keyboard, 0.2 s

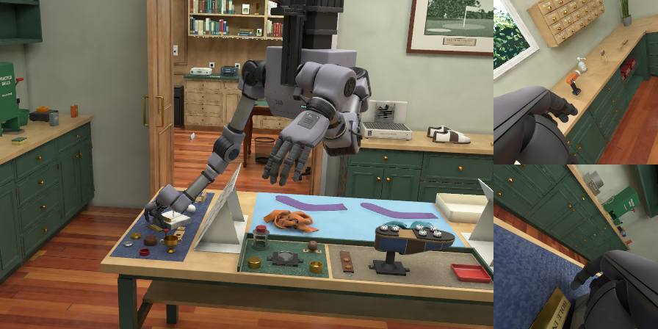R -381 887 2110, 7 95 31, -77 -15 62, 46, tips 11 4 124, 24 86 126, 5 43 74, -11 40 66, -27 38 60. L 94 310 1047, -17 98 8, 58 4 81, 96, tips 15 12 123, 26 -105 124, 5 -106 125, -16 -106 122, -40 -102 103. Base. Camera 906, 1 27 96, 100 -3 0

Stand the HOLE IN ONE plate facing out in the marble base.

R> a10 s2 k2 q2 j2 x14 thumb 1 0 1
